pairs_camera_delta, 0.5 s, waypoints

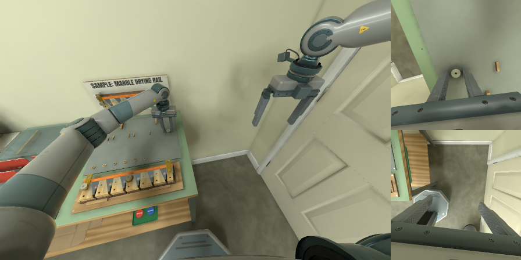R 290 -32 484, 0 70 72, 100 -5 5, 128. L -170 -1 812, 0 70 71, -100 6 -6, 38. Base. Camera 602, 0 -70 -72

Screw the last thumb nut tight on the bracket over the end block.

R: position x=+0 y=+0 z=+0 rotation rx=+0.0 ry=+0.1 rz=+0.0 | L: position x=+0 y=+2 z=+3 rotation rx=+0.1 ry=+0.0 rz=+0.0 | base forward=+0 left=+0 turn_left=+0.0
